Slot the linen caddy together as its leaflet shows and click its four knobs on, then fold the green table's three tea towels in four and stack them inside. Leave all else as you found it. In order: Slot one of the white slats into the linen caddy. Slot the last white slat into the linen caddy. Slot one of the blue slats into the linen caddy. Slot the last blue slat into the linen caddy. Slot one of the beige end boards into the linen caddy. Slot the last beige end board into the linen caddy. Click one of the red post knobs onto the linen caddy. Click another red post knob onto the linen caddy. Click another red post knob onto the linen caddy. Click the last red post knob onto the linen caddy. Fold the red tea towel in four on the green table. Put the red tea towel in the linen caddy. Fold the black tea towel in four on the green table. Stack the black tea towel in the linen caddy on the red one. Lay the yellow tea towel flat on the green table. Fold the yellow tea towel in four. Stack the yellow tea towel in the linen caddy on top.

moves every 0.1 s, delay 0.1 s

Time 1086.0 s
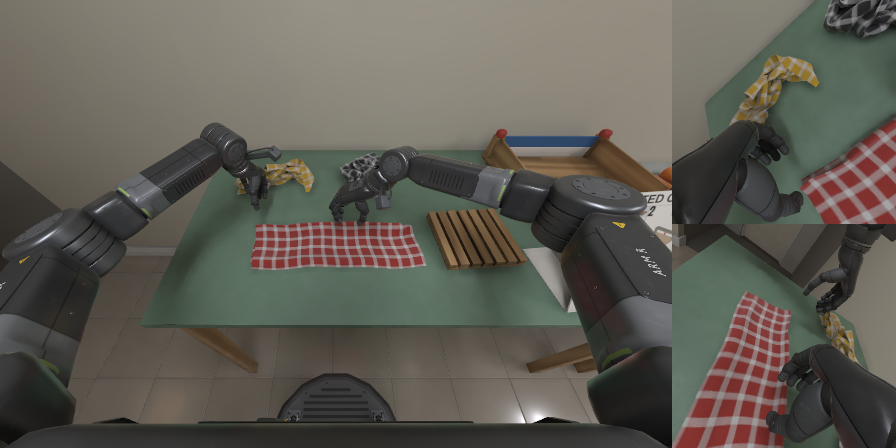C551 R506633359502600499403503523041t515519624i521574626m504576625r487576622l473578610e586567305 L442629376500596474499474404050t515486624i521421625m504421625r487420622l472418609e399577298 E500550

R477524487501485504500
R485530490500487503500
R494529495500492502500
R499525498501496501500
R500518499e493509499
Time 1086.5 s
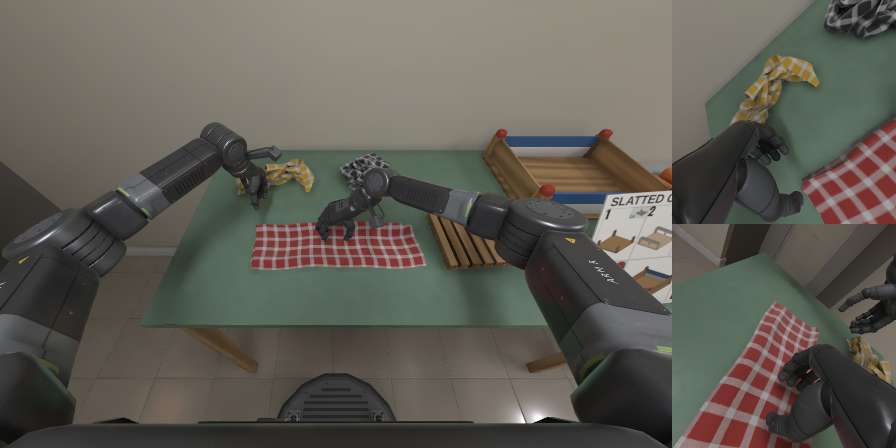C551 R498647354498600499400498502042t515518624i521575626m504576625r487576622l473578610e577579305 L442629376500596474499474404050t515486624i521421625m504421625r487420621l472418609e399577298 E500550

R501509499e496503500
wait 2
L501499499
hold
R501501499
R501502499
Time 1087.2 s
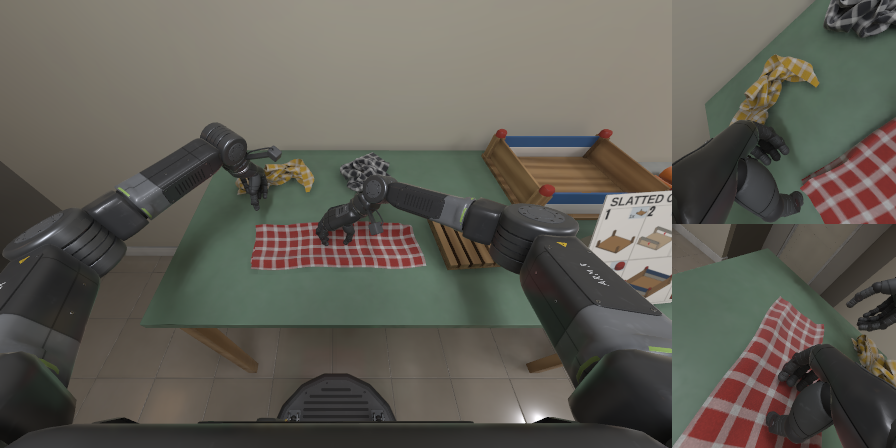C551 R498650355498600500400498501042t515518624i521575626m504576625r487576622l473578610e576581305 L442629376500596474499474404050t515486624i521421625m504421625r487420622l472418609e399577299 E500550

R500503499
R500502499
R500502499
R501502499
R501503499
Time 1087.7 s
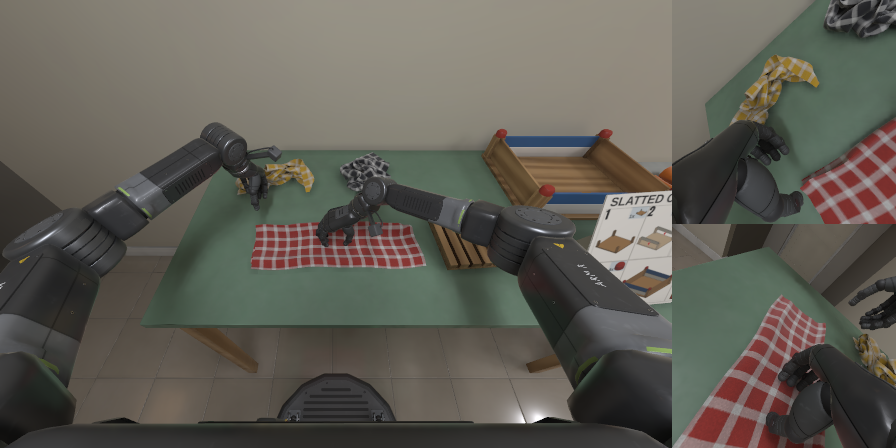C551 R498652355498600500400498501042t515518624i521575626m504576625r487576622l473578610e575582304 L442629377500596474499474404050t515486624i521421625m504421625r487420622l472418609e399577299 E500550

R501504499
hold
hold
Rt500505500i500494500m500496500r500495500l500497500
R501503498
